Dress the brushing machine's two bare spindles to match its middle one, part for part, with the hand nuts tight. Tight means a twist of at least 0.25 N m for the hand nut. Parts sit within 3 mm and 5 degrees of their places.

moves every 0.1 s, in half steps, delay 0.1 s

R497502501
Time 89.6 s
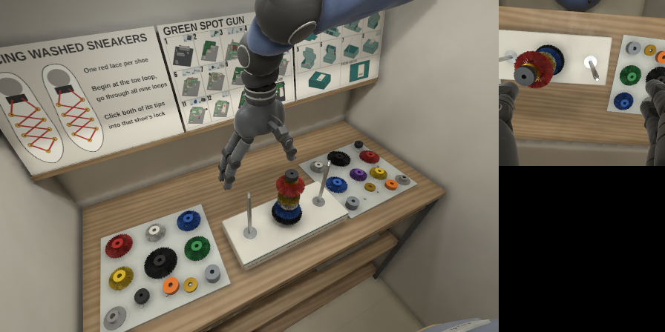C543 R502602359499600500411499454152t500408677i515590678m485590678e609497382

B502504503
B509514510
B517527518
B523539525
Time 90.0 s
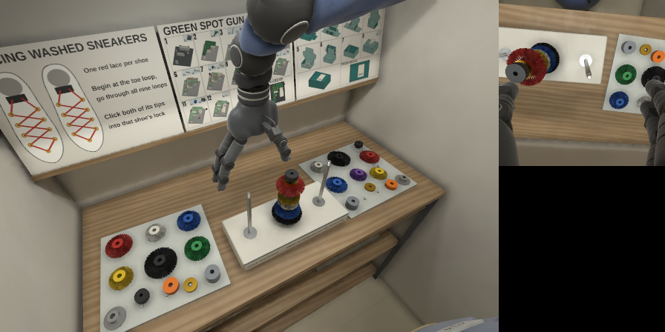C543 R495601358498600500412499453152t500408677i515590678m485590678e604497382

B526546529
B527547531
B525543529
B521535524
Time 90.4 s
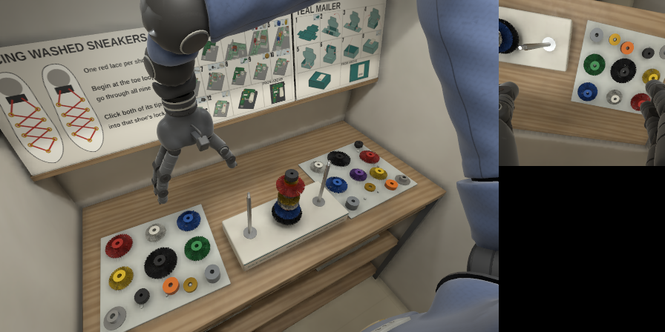C543 R461602351499600500416500445152t500408677i515590678m485590678e571497384

B514523516
B506510507
hold
hold
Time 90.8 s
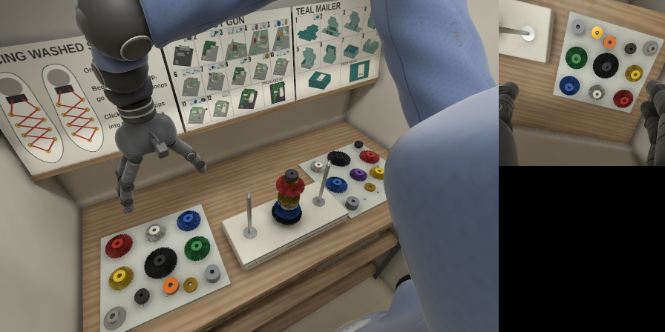C543 R448602347500600500419500442152t500408677i515590678m485590678e552497384

hold
hold
hold
hold
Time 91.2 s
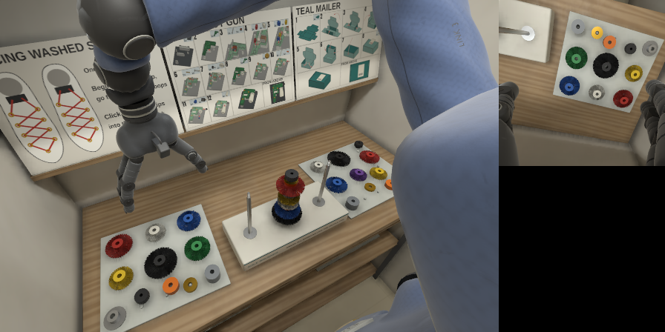C543 R448602347499600500419499442152t500408677i515590678m485590678e552497384

hold
R501510498e500508500
R501524498e500522500
R501538498e500536500
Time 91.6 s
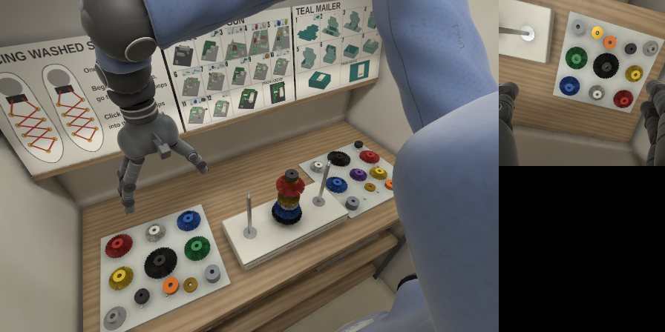C543 R448603347499600500419499442152t500408677i515590678m485590678e552497384

R502546501e498546503
R502550501e498548503
R501548498e499546502
R501546498e500544500
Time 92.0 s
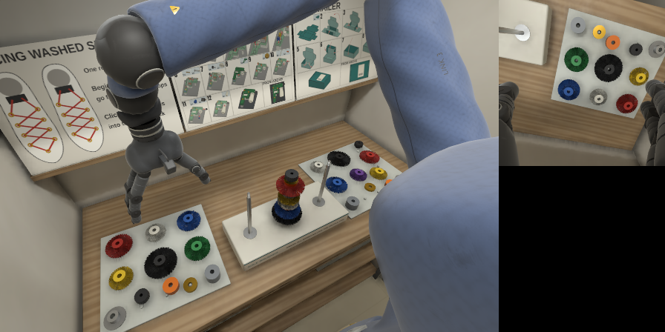C543 R448613347499600500419499442152t500408677i515590678m485590678e552507385

R501546498e500544500
R501544498e500544500
R501542498e500542500
R501540498e500540500
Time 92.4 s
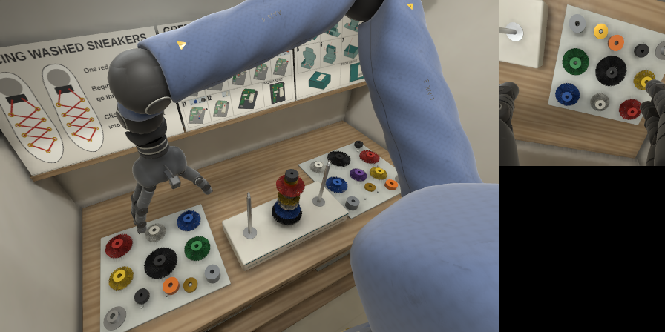C543 R448623347499600500419499442152t500408677i515590678m485590678e552516385

R501540498e500540500
R501534498e502538497
R502524501e504530493
hold
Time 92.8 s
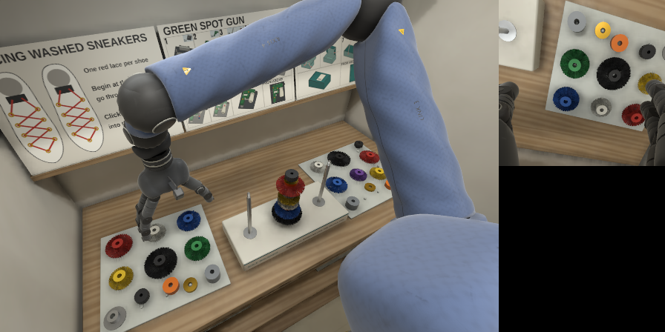C543 R448631347499600500419499442152t500408677i515590678m485590678e552525385

R501502498
hold
hold
hold
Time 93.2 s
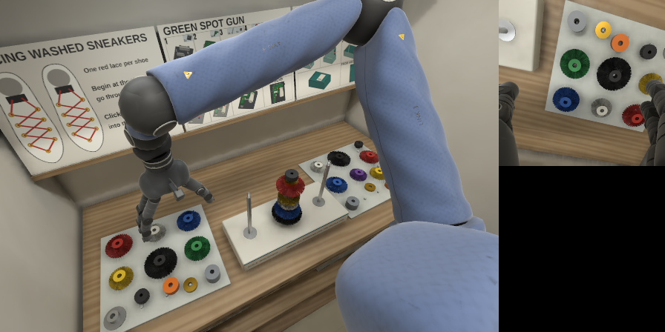C543 R448632347499600500419499442152t500408677i515590678m485590678e552527384

hold
hold
hold
hold
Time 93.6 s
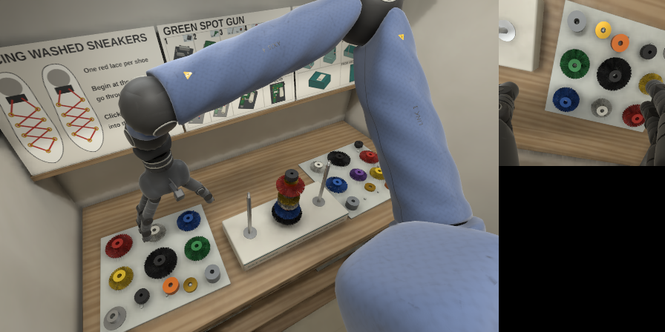C543 R448632347499600500419499442152t500408677i515590678m485590678e552527384

hold
hold
hold
hold
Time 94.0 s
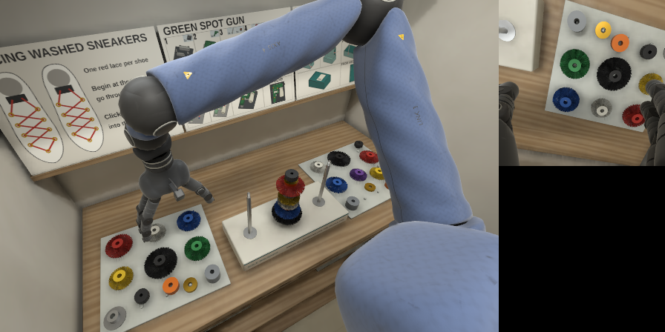C543 R448632347499600500419499442152t500408677i515590678m485590678e552527384

hold
hold
Re494518515
Re489534528
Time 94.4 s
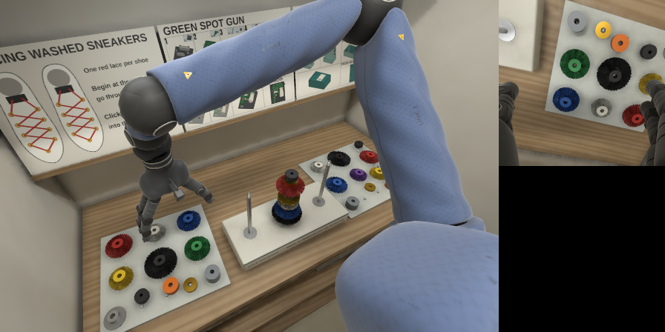C543 R448632347499600500419499442152t500408677i515590678m485590678e552527384

Re487540532
Re485540531
Re483540530
R501502498e483542527
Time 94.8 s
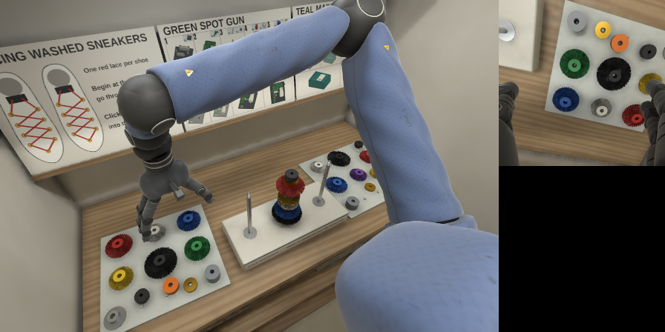C543 R448632347499600500419499442152t500408677i515590678m485590678e550535391

R501502498501498498500t500502500i500498500m500498500e483538522
R495502497500474496500t500511500i500489500m500489500e482506499
R486500497499444493500t500512500i500488500m500488500
R484500496496424491500t500511499i500489499m500489499e471474470
